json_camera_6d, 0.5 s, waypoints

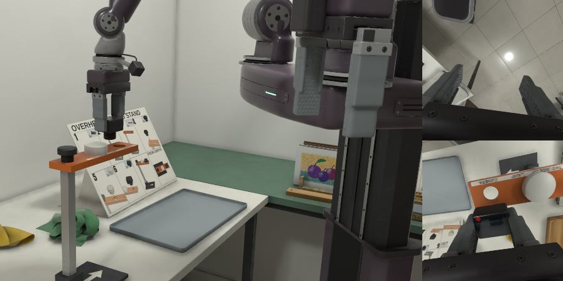R -232 -38 1051, -4 97 22, -44 18 -88, 49. L 120 -28 466, -5 97 24, 26 24 -93, 94. Base. Camera 1333, 4 -97 -23
{"right": {"position": [-0.232, -0.038, 1.051], "rotation": [0.896, 0.135, -0.423, -0.442, 0.179, -0.879], "gripper": 0.049}, "left": {"position": [0.120, -0.028, 0.466], "rotation": [0.963, -0.017, 0.268, 0.264, 0.242, -0.934], "gripper": 0.094}, "base": [0.000, 0.000, 0.000]}

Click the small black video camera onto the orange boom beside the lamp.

{"right": {"position": [-0.212, -0.032, 1.041], "rotation": [0.896, 0.135, -0.423, -0.442, 0.180, -0.879], "gripper": 0.040}, "left": {"position": [0.120, -0.027, 0.466], "rotation": [0.963, -0.017, 0.268, 0.264, 0.242, -0.934], "gripper": 0.094}, "base": [0.000, 0.000, 0.000]}
